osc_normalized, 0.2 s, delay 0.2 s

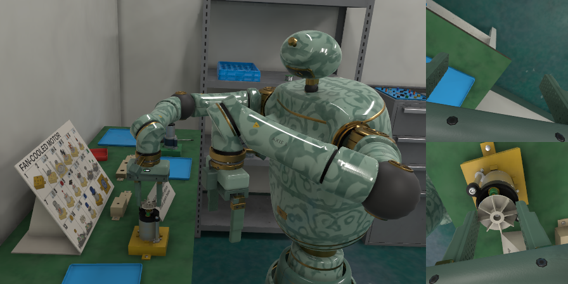R 564 -53 144, -1 -1 -100, 93 -35 0, 45. L 480 287 269, 0 0 -100, 0 100 0, 110. Base. Camera 749 907 672, -34 -88 -33, -94 34 5

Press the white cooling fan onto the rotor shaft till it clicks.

[-0.002, -0.004, -0.021, 0.000, 0.000, 0.000, 0.36, 0.000, 0.000, 0.000, 0.000, 0.000, 0.000, -1.00, 0.000, 0.000, 0.000]
